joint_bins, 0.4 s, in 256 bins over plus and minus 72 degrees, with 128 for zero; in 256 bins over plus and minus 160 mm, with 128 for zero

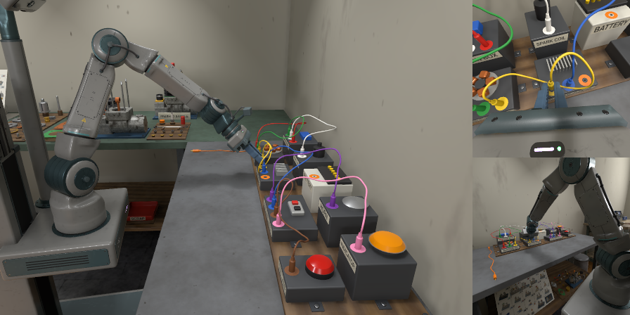R joints -48 23 -41 114 -45 13 76, 637 52 80, 67 -25 -70, -35 -94 0, 10. Torso joints 345. Camera 366 -942 495, 17 91 -37, 98 -19 0

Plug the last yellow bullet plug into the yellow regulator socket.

126 130 126 129 127 126 130 0 128
